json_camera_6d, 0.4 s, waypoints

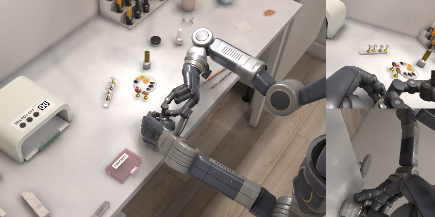R 13 1 1312, -81 58 -2, 48 65 -59, 13, tips 15 32 124, 24 59 125, 7 61 125, -10 43 56, -22 42 51. L 0 35 1339, 27 -17 95, 93 30 -21, 25, tips 16 -26 124, 24 -65 125, 7 -66 125, -10 -43 56, -22 -42 51. Camera 1052, 4 -66 -75
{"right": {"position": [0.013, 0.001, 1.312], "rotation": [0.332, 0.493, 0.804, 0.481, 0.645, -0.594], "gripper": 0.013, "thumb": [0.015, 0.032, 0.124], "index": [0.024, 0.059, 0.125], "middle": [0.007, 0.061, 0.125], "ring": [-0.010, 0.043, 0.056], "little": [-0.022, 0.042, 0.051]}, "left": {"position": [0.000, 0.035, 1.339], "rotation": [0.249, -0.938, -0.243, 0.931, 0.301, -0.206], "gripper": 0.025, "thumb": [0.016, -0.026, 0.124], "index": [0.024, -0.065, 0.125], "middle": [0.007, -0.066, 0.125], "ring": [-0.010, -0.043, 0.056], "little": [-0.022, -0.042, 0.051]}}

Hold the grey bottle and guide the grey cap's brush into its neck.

{"right": {"position": [0.013, 0.003, 1.315], "rotation": [0.332, 0.492, 0.805, 0.480, 0.646, -0.593], "gripper": 0.000, "thumb": [0.017, 0.051, 0.118], "index": [0.022, 0.049, 0.122], "middle": [0.006, 0.053, 0.122], "ring": [-0.011, 0.043, 0.056], "little": [-0.021, 0.041, 0.052]}, "left": {"position": [0.000, 0.035, 1.340], "rotation": [0.248, -0.938, -0.242, 0.931, 0.300, -0.208], "gripper": 0.010, "thumb": [0.016, -0.044, 0.119], "index": [0.023, -0.057, 0.123], "middle": [0.006, -0.057, 0.122], "ring": [-0.011, -0.043, 0.056], "little": [-0.021, -0.041, 0.051]}}
